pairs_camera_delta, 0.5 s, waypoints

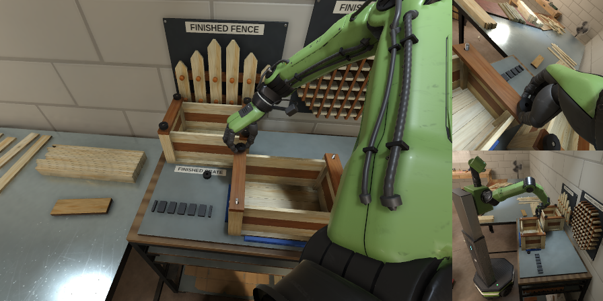R 44 -13 658, 1 71 71, -97 17 -15, 23, tips 14 26 124, 24 65 125, 5 64 125, -10 43 56. Base. Head -35 47. Camera 1517, 0 -68 -73

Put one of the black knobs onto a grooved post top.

position x=-1 y=+0 z=+0 rotation rx=-7.5 ry=+11.3 rz=+11.8 grip=-14 thumb thumb_x=+3 thumb_y=+12 thumb_z=-3 index index_x=-1 index_y=-6 index_z=-1 middle middle_x=+0 middle_y=-4 middle_z=-1 ring ring_x=+0 ring_y=-1 ring_z=+0 | base forward=+0 left=+0 turn_left=+0.0 | head pan=+0.6 tilt=+0.1
